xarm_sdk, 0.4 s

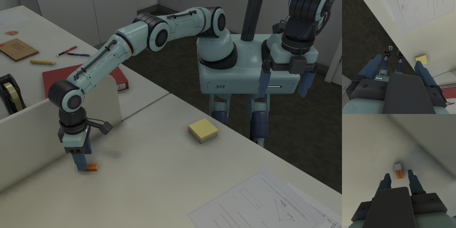R 415 -562 800, 0 0 -100, -100 -3 0, 49. L 363 -20 1003, 0 0 -100, 0 -100 0, 94. Camera 975 -306 1441, -76 0 -65, 0 100 0
right.set_servo_cartesian([415.1, -561.6, 799.5, -179.9, -0.1, -88.4])
right.set_gripper_position(440)
left.set_servo_cartesian([362.8, -20.4, 1003.0, 180.0, 0.0, 0.0])
left.set_gripper_position(850)

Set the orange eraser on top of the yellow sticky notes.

right.set_servo_cartesian([414.8, -561.2, 769.3, -180.0, 0.0, -87.9])
